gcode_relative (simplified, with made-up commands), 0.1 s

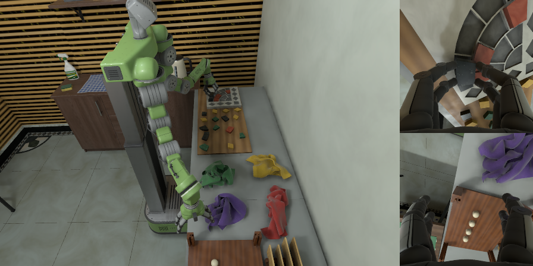R 244 -605 180, 0 0 -100, 96 28 0, 126, tips 18 -74 147, 18 74 147, -18 74 147, -18 -74 147. L 358 540 71, 18 -8 -98, 90 -38 20, 32, tips 18 23 147, 18 -25 146, -18 -24 146, -18 24 146. Base. Camera 325 -1084 1129, -4 74 -68, 100 0 -6

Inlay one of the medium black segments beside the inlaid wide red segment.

T2 G91 G1 X0.0 Y0.0 Z0.0 A0.0 B0.0 C0.0 S17.4
